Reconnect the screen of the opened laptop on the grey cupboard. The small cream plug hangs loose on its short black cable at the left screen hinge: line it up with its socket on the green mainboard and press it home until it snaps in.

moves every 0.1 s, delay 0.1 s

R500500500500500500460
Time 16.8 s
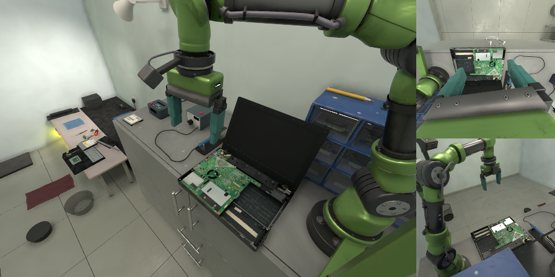C539 R496557329496600499416497555094e574510313

R501502501500499500460
R502504504501498500460
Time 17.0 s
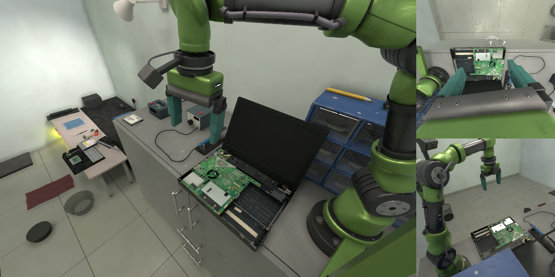C539 R496558329496600499416497555094e574510313

R504509509503495501500
R506514515505493501500
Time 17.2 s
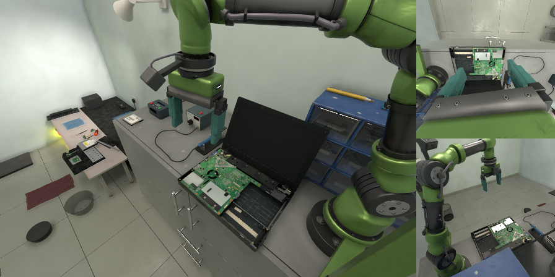C539 R496559330496600500415496553088e574510313

R508520521508492501460
R509525526510491502460
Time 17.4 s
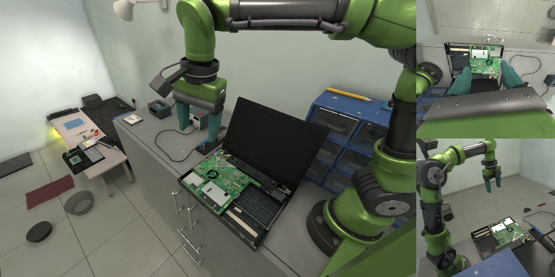C539 R498562333495600504412493548060e576509313

R509528529512491502472
R509529530514491502500
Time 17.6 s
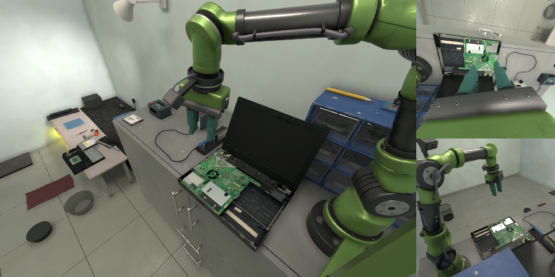C539 R500568339492599511409488541031e579508313

R509530530515491502500
R510530531516492502500
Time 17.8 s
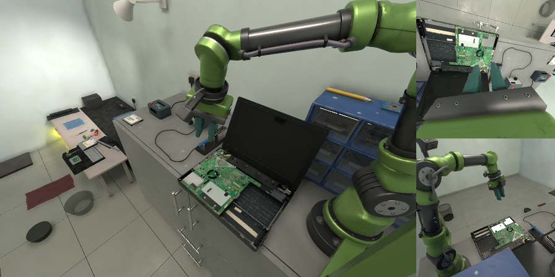C539 R501573344491598519408485535024e581508313

R510531531515492502500
R509532531515491501500
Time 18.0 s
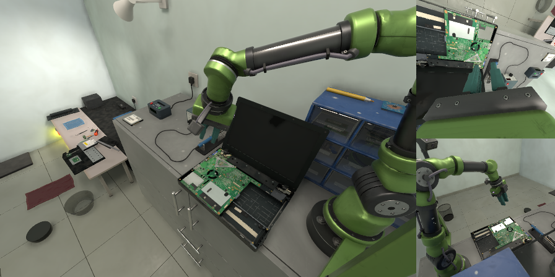C539 R504581352487594532406479526024e583507312

R510532531513492500500
R511533530511492499500
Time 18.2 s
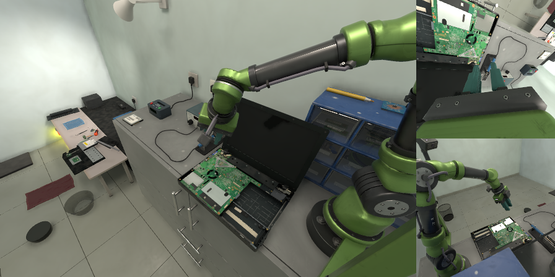C539 R506588359484590540404476517024e584507312

R513535529508492498500
R514536528505492497500
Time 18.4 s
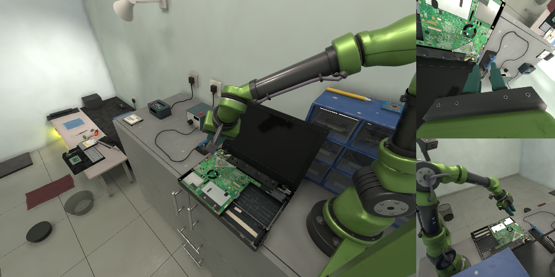C539 R509595365483587546403476509024e582507313

R515537528503493497500
R516538528502493496500
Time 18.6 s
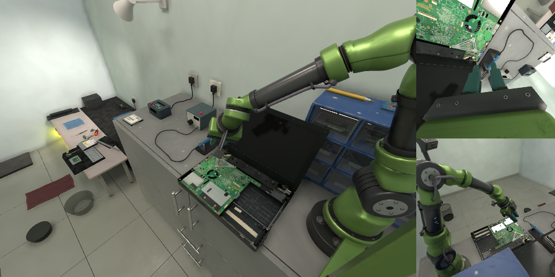C539 R512603371482586547402478503024e580508315

R518537526502493496500
R518534524502493496500
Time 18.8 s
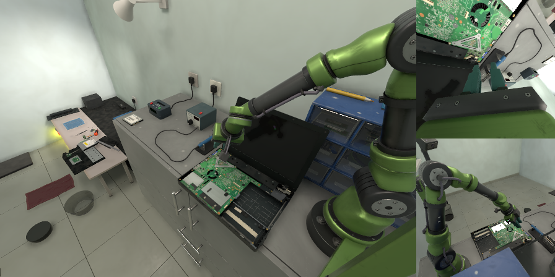C539 R514609376482586548402480500024e576510318

R516529520501493496500
R513523516501494496500
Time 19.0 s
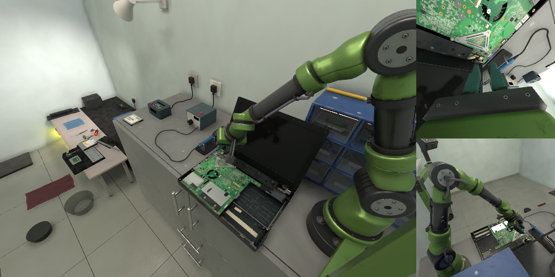C539 R519618382483586548402484493024e572512321

R510516511501495498500
R507511507501496499500
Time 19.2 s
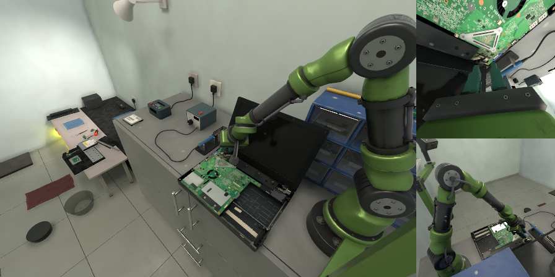C539 R522623385483586548402487488024e568513323

R504506504501498499500
hold
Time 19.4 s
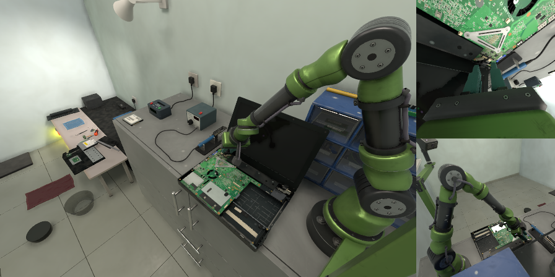C539 R523625386482586548402487486024e567514324

hold
hold
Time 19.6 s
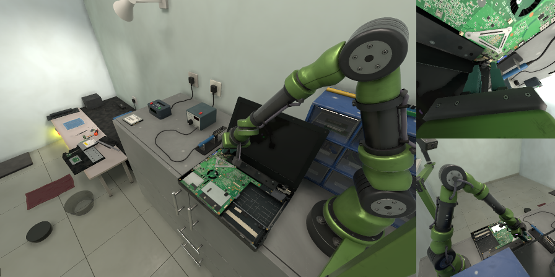C539 R523625386482586548402488486024e566515323

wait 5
R500501501500500500497
R501502501500499500500
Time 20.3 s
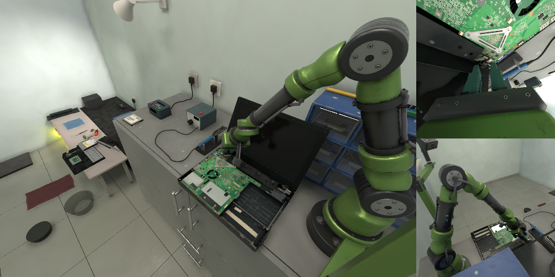C539 R523625386482586548402488486024e566515323

R502504502
R503506502500499500500
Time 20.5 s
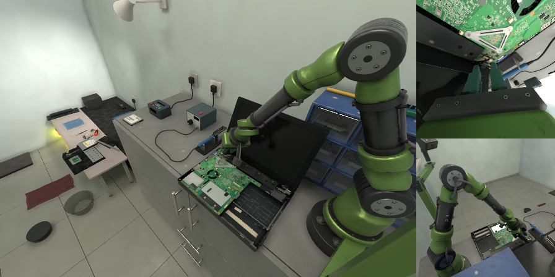C539 R523626387482586548402488485022e566515324

R502507502
R502507502500499500500
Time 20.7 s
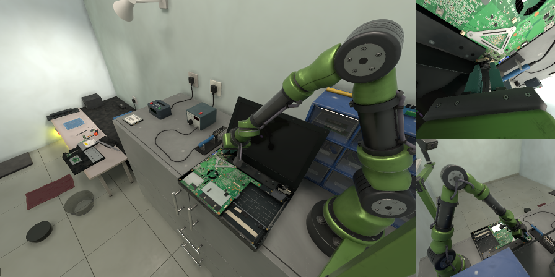C539 R524627387482586548402488484021e565515324

R501506501
R501505501
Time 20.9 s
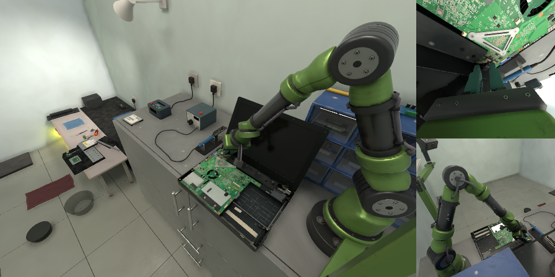C539 R524628388481586548402488484021e563516323

R501503500
R500502500
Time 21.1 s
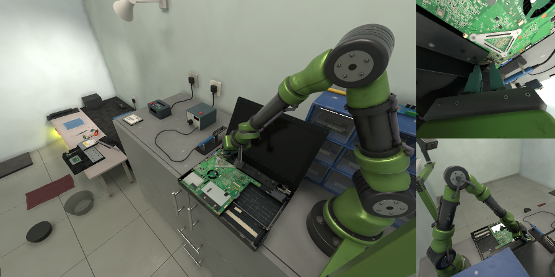C539 R524629388481586548402488484021e561517323

R500502500
hold
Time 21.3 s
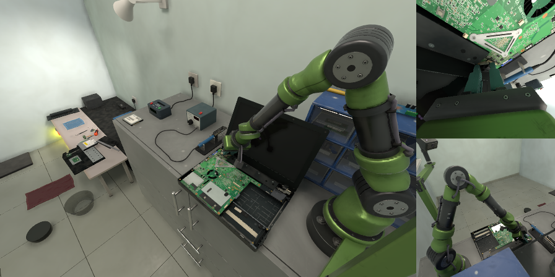C539 R524629388481586548402488484021e561517323

R500501500
R500501500500500500497
hold
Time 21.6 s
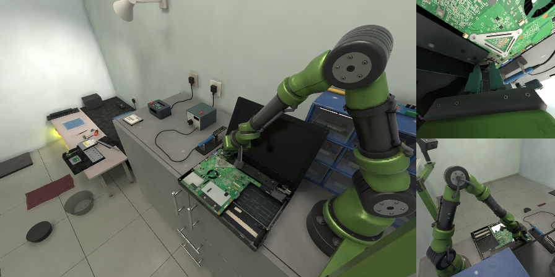C539 R524630388481586548402488484021e561517323

hold
hold
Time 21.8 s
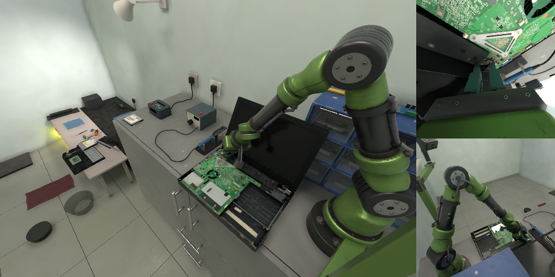C539 R524630388481586548402488483021e561517322

hold
R499501500499500500497
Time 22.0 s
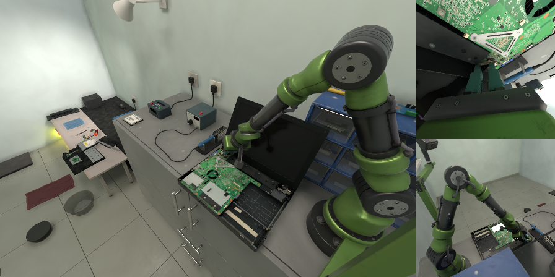C539 R525630388481586548402488484018e561517322

hold
hold
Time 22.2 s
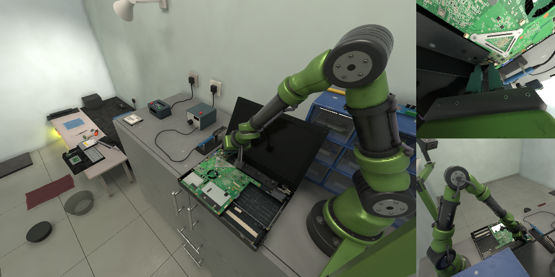C539 R525630388481586548402488484018e561517323

hold
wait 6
R499500500500503500500
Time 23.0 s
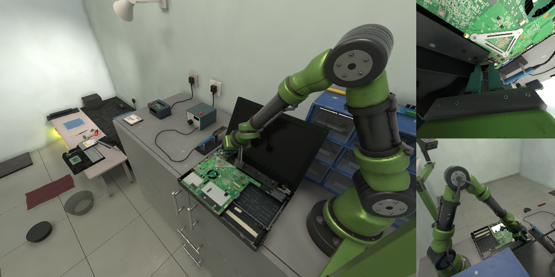C539 R525630388481586547402488484017e562517324

R499499500500507499500
R499499501499513498500
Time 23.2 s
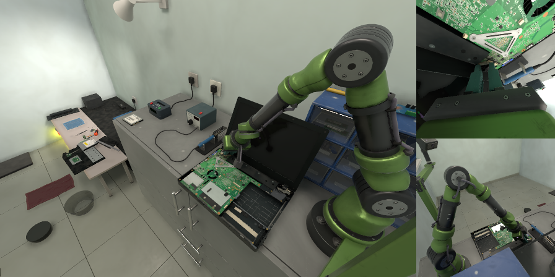C539 R524629388483586548402488487017e562517324

R500499501498518498500
R500498500498520498500
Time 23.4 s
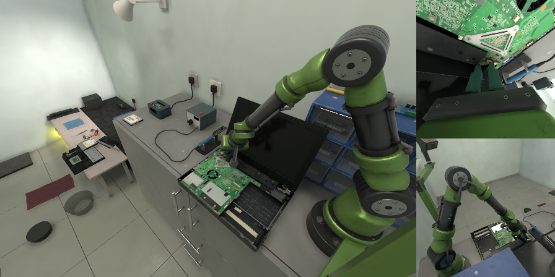C539 R524629388490587548401490498017e561517325

R499498500498519497500
R499499500499519497500
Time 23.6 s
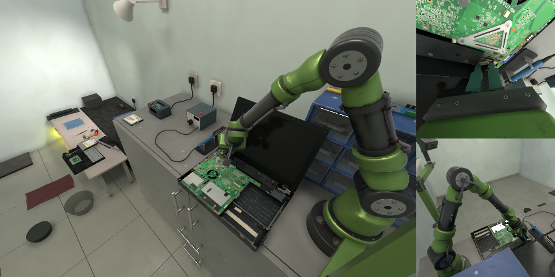C539 R524629388496588548401491509017e561518326

R499500500499520497500
R498500500499520497500
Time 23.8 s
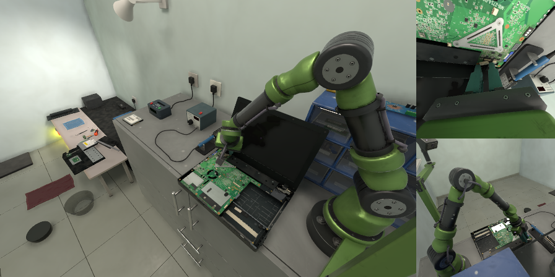C539 R524629388507588547404494526017e559519326

R498500500498519498500
R499500500498519498500
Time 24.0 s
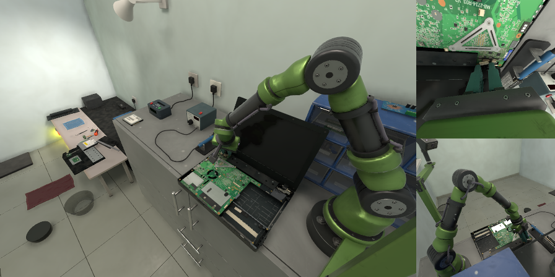C539 R524629388514588545407496537017e556522327

R499500500499519497500
R499500500499518497500
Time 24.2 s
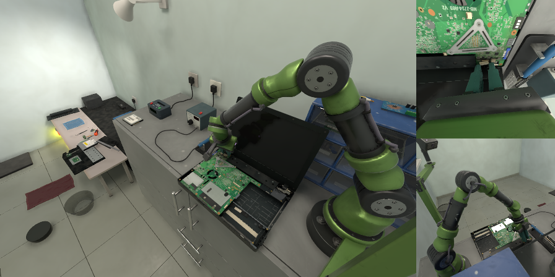C539 R524629388523589540415498553017e554524328

R498500499499516498500
R499500500499512499500
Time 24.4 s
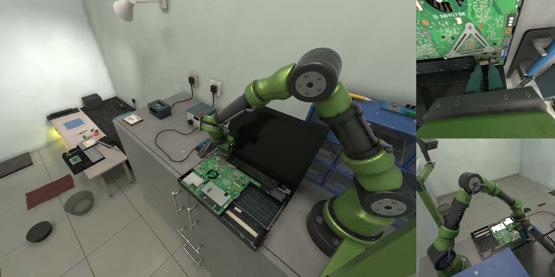C539 R523629388530588536423501564017e551526329

R499500500500508499500
hold
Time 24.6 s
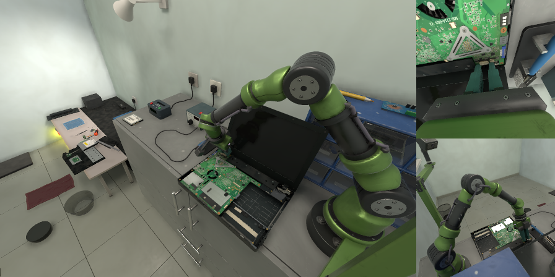C539 R523629388533588533427501569017e549528330

R500500500500501500500
hold
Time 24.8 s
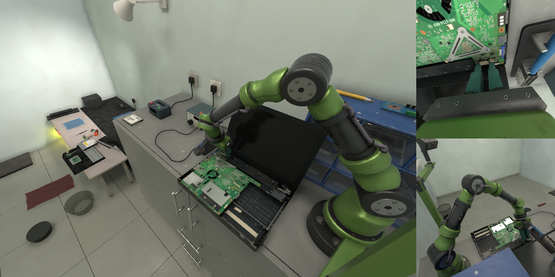C539 R523629388535588532430502571017e548529330

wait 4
R500501500
R500502500
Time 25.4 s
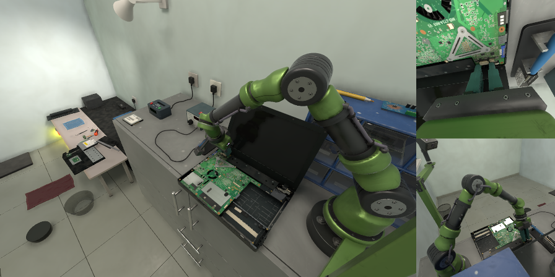C539 R523629388535588532430502571017e548529330

R500502500500501500500
R501501499
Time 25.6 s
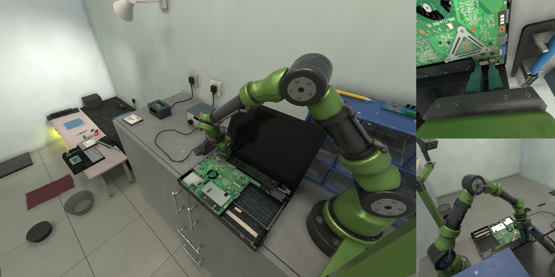C539 R523629388535588532430502571017e548529330

R501501499499500498500
R500501500499500496500
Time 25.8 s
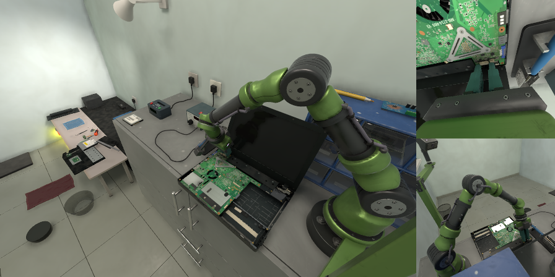C539 R523629388535588532430502572017e548529330

R500501501500500496500
R500501501501500497500
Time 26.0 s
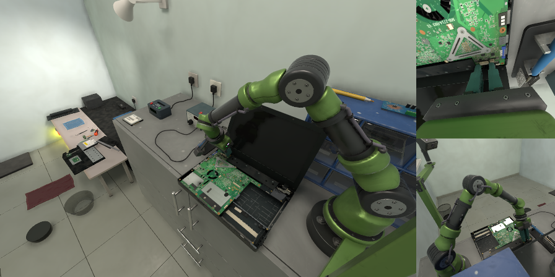C539 R523630387537587531430505572017e547530330

R500501501503500496500
R500500500505500496500
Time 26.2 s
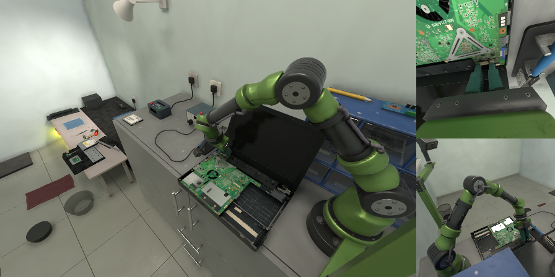C539 R523630388539586531431506572017e546531330

R500500500504500500500
R500499500503500503503
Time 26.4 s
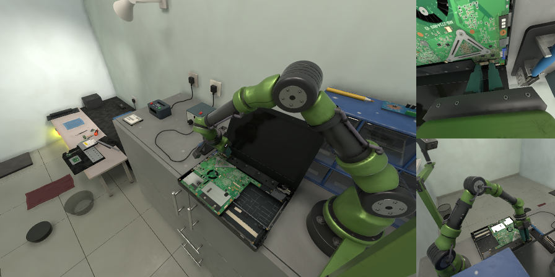C539 R523630388542584534431506572017e545532329

R500499500502500503500
R499499500501499502500
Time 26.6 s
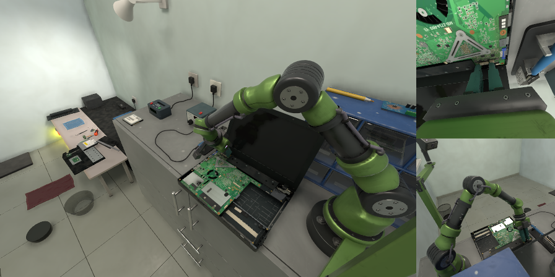C539 R523630387541584536431503572017e545531328

R498498499499495502500
R498498498499492503500
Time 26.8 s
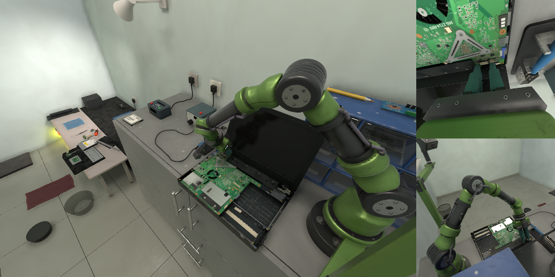C539 R523629388539584537430501572020e546530328

R499498499499494502500
hold
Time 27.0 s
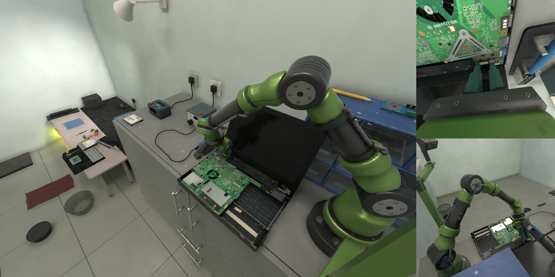C539 R523629387536585538427501569020e547529327

hold
R500500500500500500497
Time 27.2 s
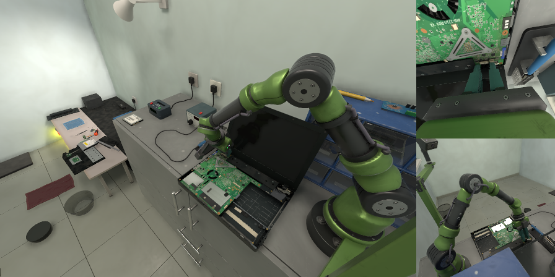C539 R523629387534586538425500566020e548528327

R500500500500500500496
hold
R500500500500500500497
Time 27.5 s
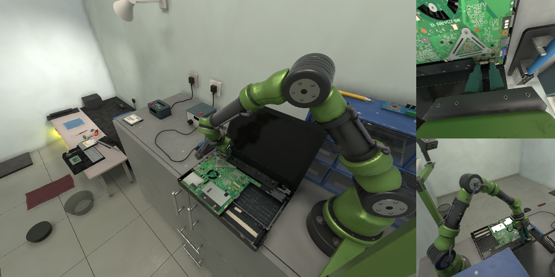C539 R523629387534586538425500566017e548528327

hold
R500500500500500500497
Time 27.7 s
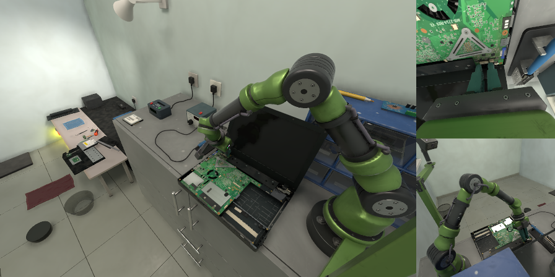C539 R523629387534586538425500566014e548528327

hold
hold
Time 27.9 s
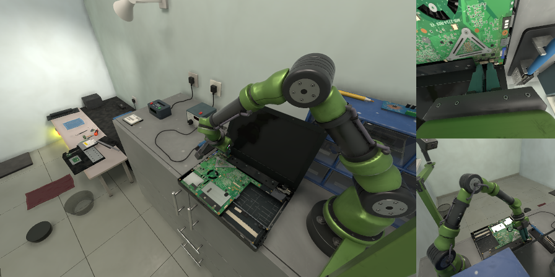C539 R523629387534586538425500566011e548528327

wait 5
R500499500
R499496499
R498492498500500501539
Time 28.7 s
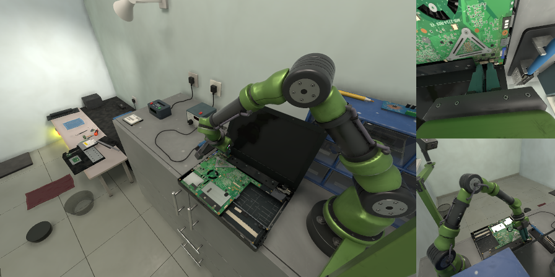C539 R523629387534586538425500566011e548528327

R496484496499501501500
R495477494498502501500
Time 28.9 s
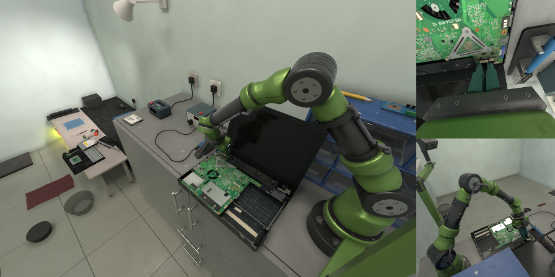C539 R522627387533586538425500566011e549527327

R492474492498502502500
R491473490498502502500e512489498
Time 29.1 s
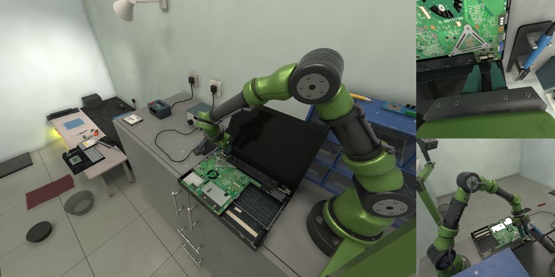C539 R522624386533587537426500567025e551525326

R490474489498501502500
R491478490498501501500
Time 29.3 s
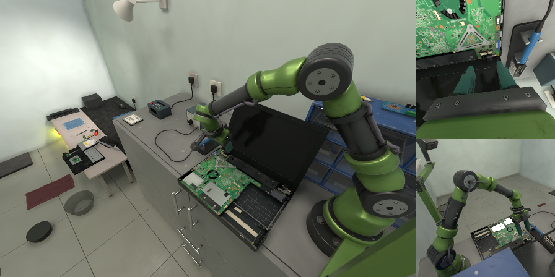C539 R519616383532588535427500568050e553523325

R492484492
R495490495499501501500
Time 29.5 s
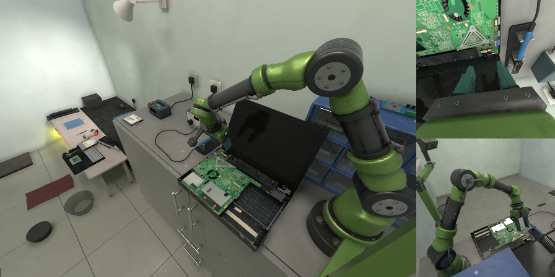C539 R518612382531589534427500568050e555521324

R498495497
hold
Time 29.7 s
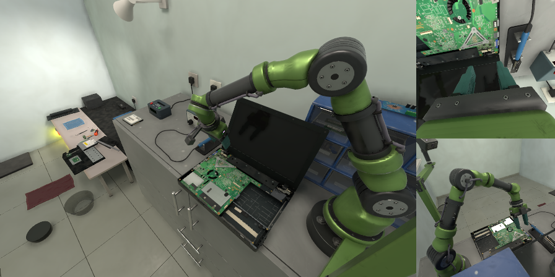C539 R516609380531589533427500569050e555521324

hold
hold
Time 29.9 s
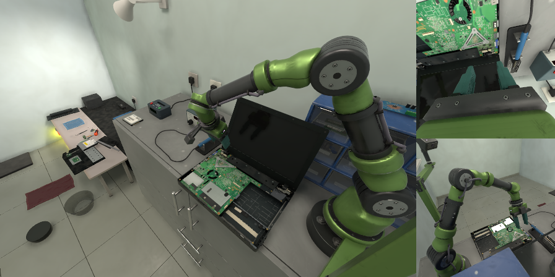C539 R516609380531589533428500569050e556521324

hold
hold
